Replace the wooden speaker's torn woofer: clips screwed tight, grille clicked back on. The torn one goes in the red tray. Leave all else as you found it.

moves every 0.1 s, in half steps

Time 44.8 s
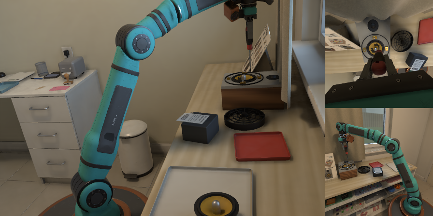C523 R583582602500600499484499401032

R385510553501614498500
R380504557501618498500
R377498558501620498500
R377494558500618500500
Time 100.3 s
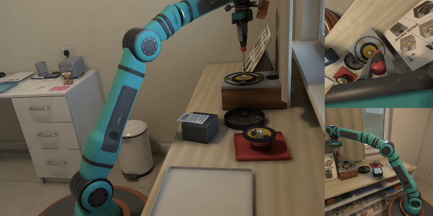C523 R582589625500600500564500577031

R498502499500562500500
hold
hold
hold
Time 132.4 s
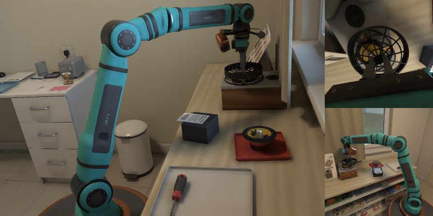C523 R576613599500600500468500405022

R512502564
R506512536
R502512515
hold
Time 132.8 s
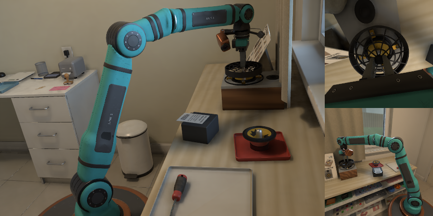C523 R578615608500600500468500405022

hold
hold
hold
R498514499
R498530499
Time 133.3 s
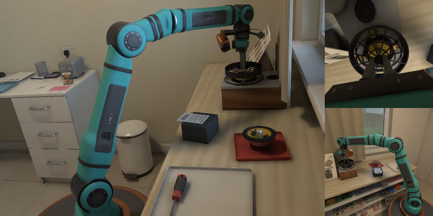C523 R578616608500600500468501405022

R498536499
R498530499
R497520498
R497516498
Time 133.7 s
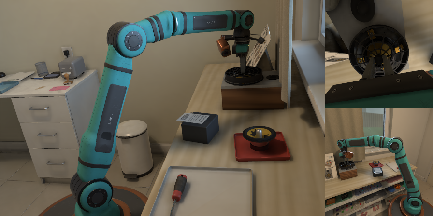C523 R579622608500600500468500405022

R497516498
R497518498
R498518499
R498522499
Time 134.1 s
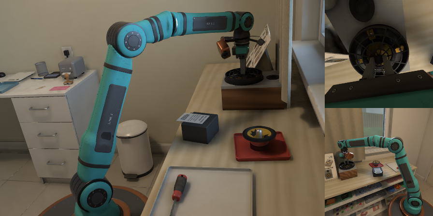C523 R578623608501600501468501405022

R498522499499500502500
hold
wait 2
R498512499
R498504499
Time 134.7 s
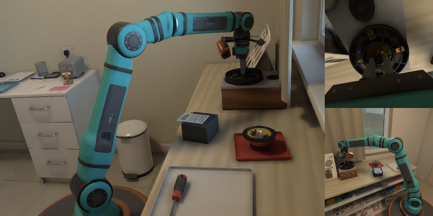C523 R579623608500600500468500405022

R498498499
R498494499
hold
R497492498
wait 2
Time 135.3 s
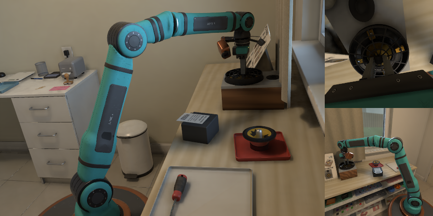C523 R579623608500600500468500405022

R498494499500500500540
R498496499500500500540
R498498499500500500540
R498498499500500500527
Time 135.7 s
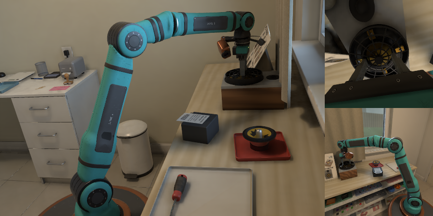C523 R579623608500600500468500405076

R497482498
R497458498
R497426498
R498402499
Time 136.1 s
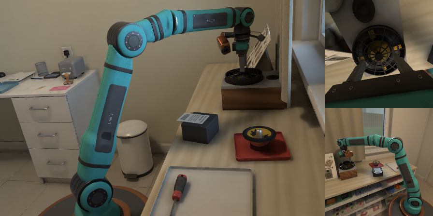C523 R578619608500600500468500405077

R498388499
R498386499
R498402499
R497426498
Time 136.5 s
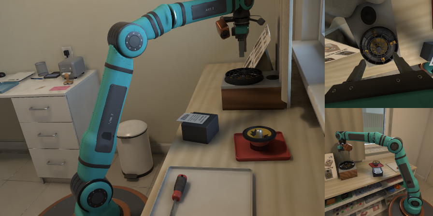C523 R579601608500600500468500405077

R497454498
hold
hold
hold
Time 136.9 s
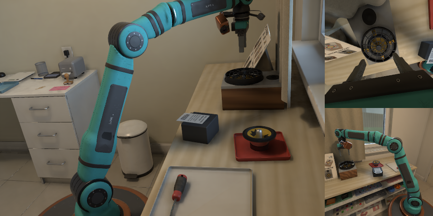C523 R579596608500600500468500405077

hold
hold
hold
hold
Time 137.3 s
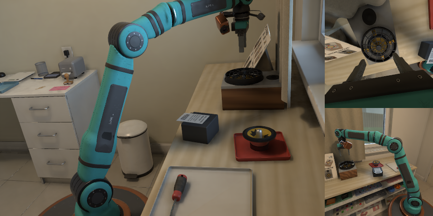C523 R578596608500600500468500405077

hold
hold
hold
hold
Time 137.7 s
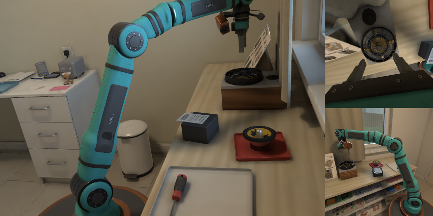C523 R578596608500600500468500405077

done
